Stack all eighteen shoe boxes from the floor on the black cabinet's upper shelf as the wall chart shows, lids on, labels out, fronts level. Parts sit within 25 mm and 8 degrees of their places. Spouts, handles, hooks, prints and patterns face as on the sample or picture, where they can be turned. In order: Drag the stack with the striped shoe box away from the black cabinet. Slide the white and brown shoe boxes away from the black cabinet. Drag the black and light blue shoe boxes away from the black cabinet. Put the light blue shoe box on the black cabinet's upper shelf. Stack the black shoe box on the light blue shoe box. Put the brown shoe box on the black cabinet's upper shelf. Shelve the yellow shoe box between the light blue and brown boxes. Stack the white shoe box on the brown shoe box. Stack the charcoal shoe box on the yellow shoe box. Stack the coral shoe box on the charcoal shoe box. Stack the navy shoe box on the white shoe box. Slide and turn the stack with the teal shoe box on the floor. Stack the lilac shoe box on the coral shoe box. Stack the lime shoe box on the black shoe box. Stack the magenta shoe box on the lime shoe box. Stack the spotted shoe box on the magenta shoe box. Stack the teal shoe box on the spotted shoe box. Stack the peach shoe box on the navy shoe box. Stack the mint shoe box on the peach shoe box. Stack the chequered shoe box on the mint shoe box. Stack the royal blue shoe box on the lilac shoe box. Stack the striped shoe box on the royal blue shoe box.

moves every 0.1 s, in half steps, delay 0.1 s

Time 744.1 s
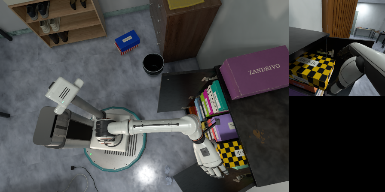C572 R583744242556582492515480403136t522487676i529647677m505645678r482645673l461643648e436719276

R476502503522502471500t500505500i501490500m500488500r500488500l500499501
R478504502522502471500t500509500i501488500m500488500r500488500l500496502
R480506502518500475500t500513500i500489500m500488500r500488500l500492504
R485512502515500482500t500512500i500489500m500488500r500488500l500492503
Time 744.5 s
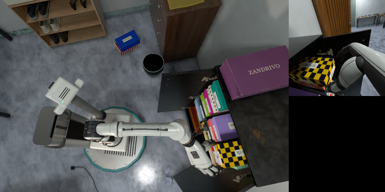C572 R579745243573568503511494401111t522497677i530631678m506629678r482629673l461639650e422717275

R491516501509502488500t499512500i500489500m500488500r500488500l500491503
R496520500504500495500t500511500i500489500m500488500r500488500l500492502
R501520502502500499500t500511500i500488500m500488500r500488500l500488501
R503522501t500510500i500488500m500488500r500488500l500486500
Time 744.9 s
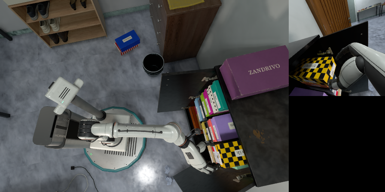C572 R578748244580559508510500401080t521514677i530617678m506614678r482613673l461627655e417717276

R503524501t500510500i500488500m500488500r500488500l500488500
R503524501t500510500i500487500m500488500r500488500l500488500
R503524501t500510500i500487500m500495500r500495500l500487500
R503524501t500510500i500494500m500495500r500496500l500488500
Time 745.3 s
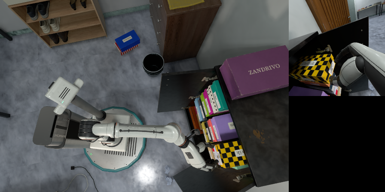C572 R579753244580559508510500400051t521526677i530601678m506598678r482597673l461609655e418717276

R502524499t500511500i500496500m500496500r500498500l500495500
R502524499t500503499i500496499m500497499l500495500
R504522500t501514496i500490497m500494498
R507520500t500503500i500499500m500499500
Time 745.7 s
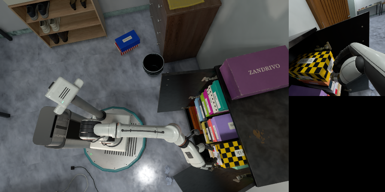C572 R579759244580560508510500400032t522538677i530592678m506592678r482593673l460598655e419717276

R510516501t500509499i500497500m500499500
R512510500t499494502i500505501m500503501
R514504501t499497501
R519502501i500504501
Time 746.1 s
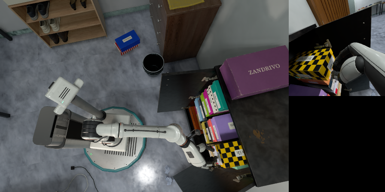C572 R582762245580560508510500401023t522545675i530588677m506591677r482593673l460596655e422717275

R525498499
R528496497
R534498494
R541498490
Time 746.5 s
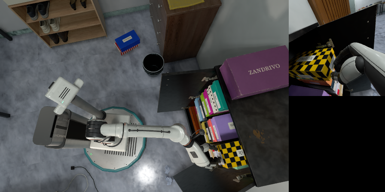C572 R587763245580560508510500400029t521541676i530592678m506592678r482593673l460596655e427717275

R546498487
R547498489t501500500
R544498488
R538498489
